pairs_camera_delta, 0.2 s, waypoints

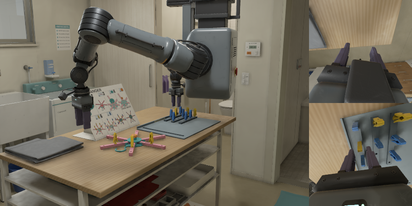R 154 13 2175, 2 98 19, 79 10 -60, 34. L -298 88 1284, 2 98 20, 62 14 -77, 59. Base. Camera 542, -1 -98 -20

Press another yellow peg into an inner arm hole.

R: position x=-1 y=+0 z=+0 rotation rx=+0.2 ry=-0.1 rz=+0.0 | L: position x=+0 y=+0 z=+0 | base forward=+0 left=+0 turn_left=+0.0
